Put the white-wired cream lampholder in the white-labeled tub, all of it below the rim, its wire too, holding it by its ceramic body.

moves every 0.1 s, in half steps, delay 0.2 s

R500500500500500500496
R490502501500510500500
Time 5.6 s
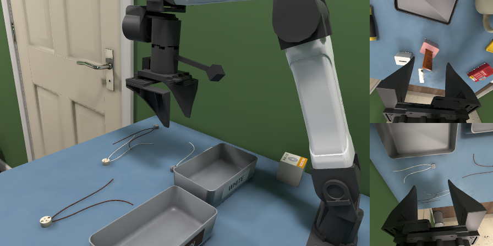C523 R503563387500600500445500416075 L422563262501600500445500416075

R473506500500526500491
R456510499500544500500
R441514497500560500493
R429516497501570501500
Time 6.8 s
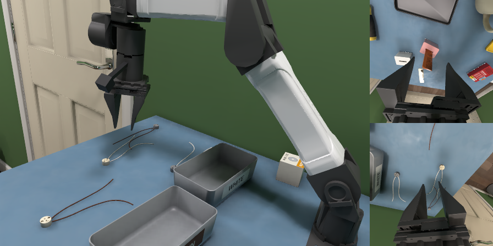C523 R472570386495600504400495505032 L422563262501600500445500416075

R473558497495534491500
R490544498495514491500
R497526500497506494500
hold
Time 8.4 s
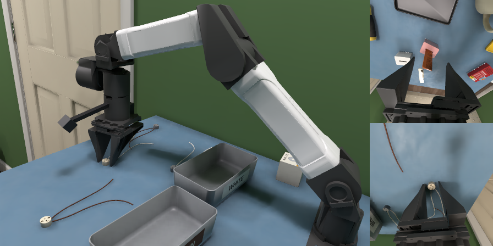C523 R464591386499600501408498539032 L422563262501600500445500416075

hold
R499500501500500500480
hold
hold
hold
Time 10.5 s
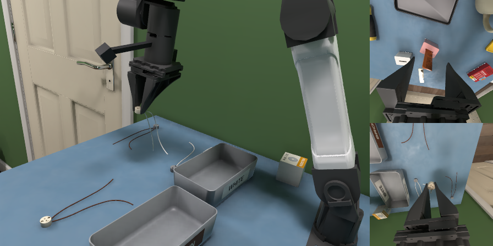C523 R485555382489599507414487549016 L422563262501600500445500416075

R619476476501518504500
R617488474501518504500
R599496478501516501500
R574496481501512501500
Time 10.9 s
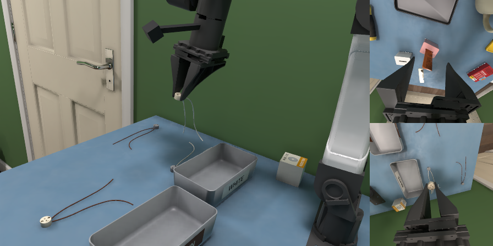C523 R505546378485598510421482558016 L422563262501600500445500416075

R543498488
R520498492
hold
hold
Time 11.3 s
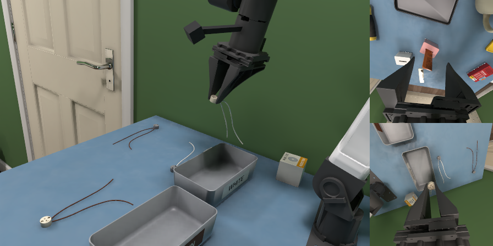C523 R520546374485598512426481565016 L422563262501600500445500416075

hold
hold
hold
hold
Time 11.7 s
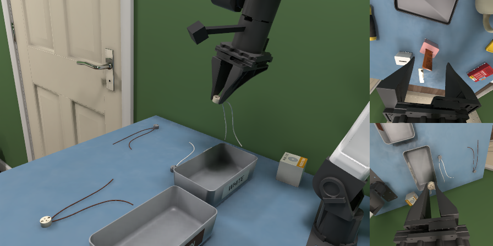C523 R521545374485598513426481565016 L422563262501600500445500416075

hold
hold
hold
hold
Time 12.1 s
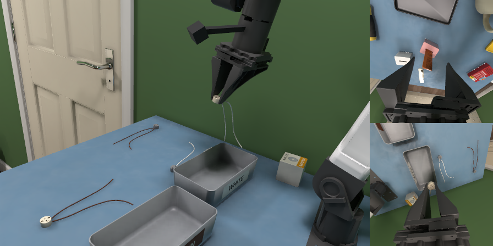C523 R521545374485598513426481565016 L422563262501600500445500416075

R502526493497500497500
R501552486495500494500
R498572483493498493500
R495580483495498491500
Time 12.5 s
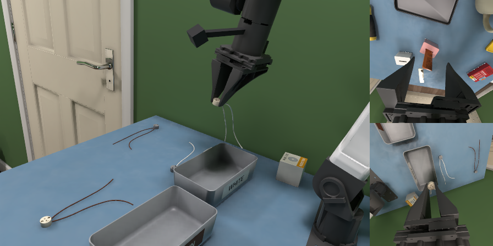C523 R521548373486598512426482565016 L422563262501600500445500416075

R494584481493498490500
R494582478492500488500
R493580477492498488500
R491576478493498490500
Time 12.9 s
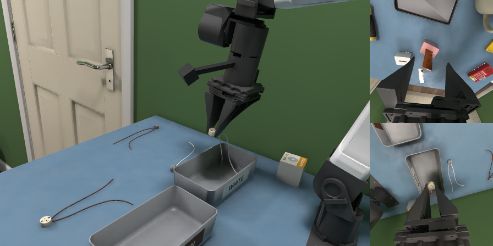C523 R520563370492599507424489564016 L422563262501600500445500416075

R490574480495498491500
R488570481496500493500
R488568484
R489562488
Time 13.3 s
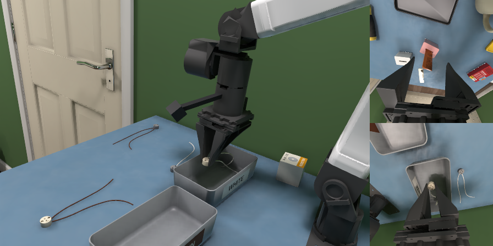C523 R518577366498600503423497564016 L422563262501600500445500416075

R493554493
R496544496
R499528499
R500514500
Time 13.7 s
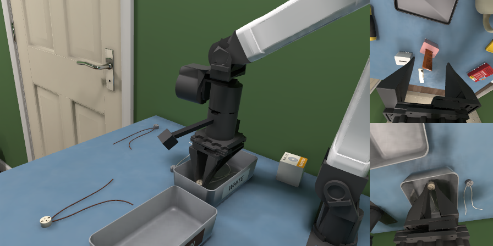C523 R516588364499600502423498564016 L422563262501600500445500416075

hold
hold
hold
R500502500501500499510
hold
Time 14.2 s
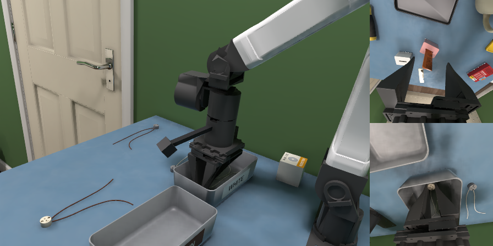C523 R516590363499600502423498564016 L422563262501600500445500416075

hold
hold
R501486501
R503458500
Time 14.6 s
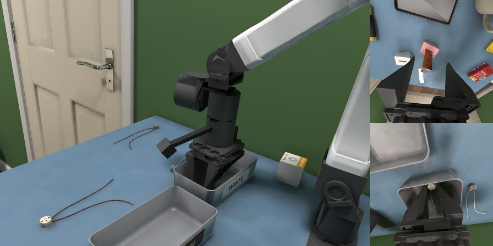C523 R516591363500600502423498564026 L422563262501600500445500416075

R503430500500500500513
R501410501
R503406500500500500532
R501414499
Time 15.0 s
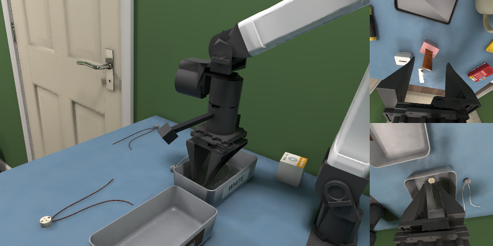C523 R516582363499600502423498564039 L422563262501600500445500416075

R501430499500500500515
R500446500
R501464499
R503480500
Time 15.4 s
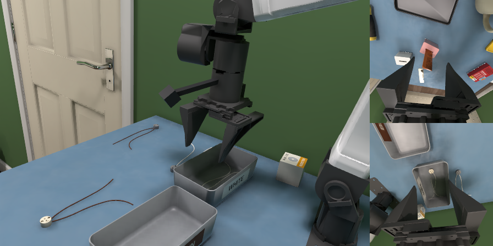C523 R516567363499600502423498564075 L422563262501600500445500416075

hold
R500498500
hold
hold
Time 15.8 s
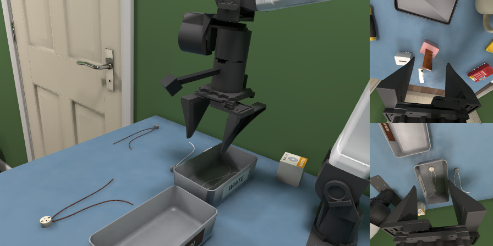C523 R516563363499600502423498564075 L422563262501600500445500416075

hold
hold
hold
hold
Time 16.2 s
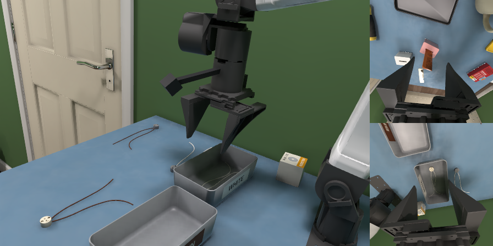C523 R516563363499600502423498564075 L422563262501600500445500416075

hold
hold
hold
hold
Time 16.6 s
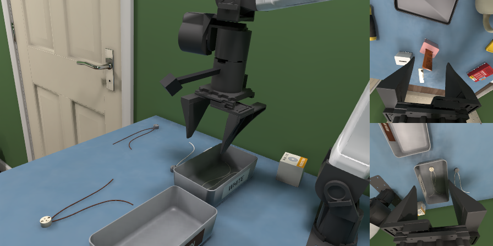C523 R516563363499600502423498564075 L422563262501600500445500416075

done
